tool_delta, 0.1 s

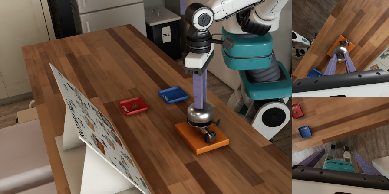R 112 450 1504, 0 100 0, 7 0 100, 128. L 110 570 940, 0 100 0, -40 0 -92, 30. Base. Camera 1616, -5 50 87, 100 9 0

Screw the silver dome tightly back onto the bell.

L500500500500500500471 B500500500
